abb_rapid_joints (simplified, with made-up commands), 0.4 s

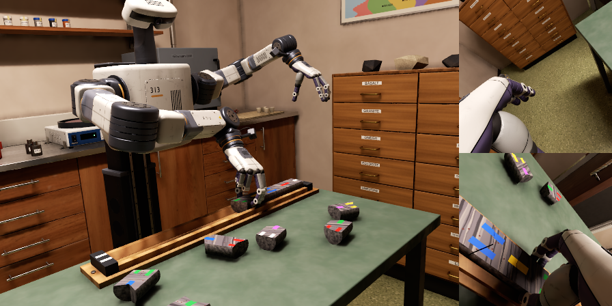R joints 82 21 -98 118 45 -103 101, 464 -43 43, -3 -18 -98, 99 -15 -1, 41, tips 15 18 124, 23 74 125, 7 74 125, -10 43 56, -22 41 51. L joints 61 107 -40 123 95 -69 23, 400 440 267, 0 0 -100, -100 0 0, 96, tips 15 12 123, 21 -106 124, 4 -106 125, -13 -107 122, -28 -104 102. Torso joints 685. Base. Camera 1024 -783 366, -62 75 -21, 78 63 -6
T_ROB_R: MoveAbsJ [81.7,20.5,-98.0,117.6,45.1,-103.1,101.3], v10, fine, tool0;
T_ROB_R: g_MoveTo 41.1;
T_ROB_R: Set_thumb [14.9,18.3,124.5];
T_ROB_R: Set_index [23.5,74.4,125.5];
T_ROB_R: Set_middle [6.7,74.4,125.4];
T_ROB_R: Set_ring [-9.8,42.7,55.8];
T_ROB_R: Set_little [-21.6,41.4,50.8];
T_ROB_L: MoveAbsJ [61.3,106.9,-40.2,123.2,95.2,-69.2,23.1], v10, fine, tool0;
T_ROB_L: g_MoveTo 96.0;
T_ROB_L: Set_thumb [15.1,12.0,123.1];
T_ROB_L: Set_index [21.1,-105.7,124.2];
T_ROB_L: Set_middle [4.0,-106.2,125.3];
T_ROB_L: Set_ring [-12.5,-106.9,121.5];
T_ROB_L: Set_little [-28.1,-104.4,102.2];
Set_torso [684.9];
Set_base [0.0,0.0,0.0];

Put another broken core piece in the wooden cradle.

T_ROB_R: MoveAbsJ [81.6,20.4,-98.0,117.5,45.1,-103.0,101.3], v10, fine, tool0;
T_ROB_R: g_MoveTo 45.4;
T_ROB_R: Set_thumb [15.1,14.9,124.4];
T_ROB_R: Set_index [23.6,77.6,125.3];
T_ROB_R: Set_middle [6.4,77.6,125.4];
T_ROB_R: Set_ring [-10.0,42.6,55.7];
T_ROB_R: Set_little [-21.0,40.6,51.5];
